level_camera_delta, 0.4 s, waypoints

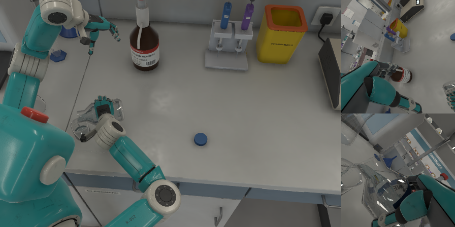R -192 727 501, -14 87 47, -29 -49 82, 63, tips 13 -11 80, 13 64 83, 3 63 83, -8 63 81, -19 60 72. L -154 508 550, 0 100 0, -76 0 -65, 63, tips 10 8 81, 14 -69 82, 3 -70 83, -8 -70 80, -19 -69 68. Camera 1720, 1 83 56, 100 -2 0

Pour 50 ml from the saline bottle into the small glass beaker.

R500498499501500497487t498535502i500482500m501485498r500498500l500499501 L500500500500500500500
